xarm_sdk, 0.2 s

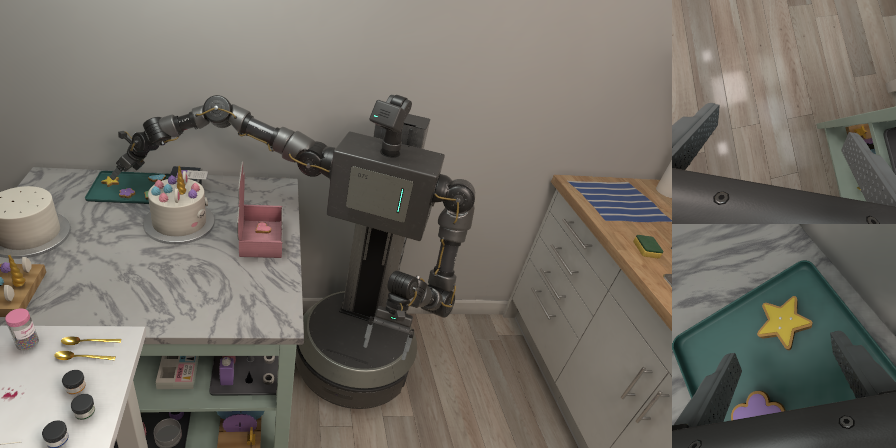R 198 -1005 891, 3 -64 -77, -100 -4 0, 80. L 521 170 759, 53 0 -85, 1 -100 0, 110. Base. Camera 1569 238 1953, -78 -20 -59, -32 94 10
right.set_servo_cartesian([197.5, -1005.1, 890.7, 179.8, -39.6, -87.3])
right.set_gripper_position(622)
left.set_servo_cartesian([520.6, 169.8, 758.9, 179.8, -32.1, 0.6])
left.set_gripper_position(850)
base.move(0.0, 0.0, 0.0)

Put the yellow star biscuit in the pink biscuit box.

right.set_servo_cartesian([199.5, -1024.4, 867.2, 179.9, -40.2, -87.5])
right.set_gripper_position(599)
left.set_servo_cartesian([520.7, 169.3, 758.3, 179.8, -32.1, 0.5])
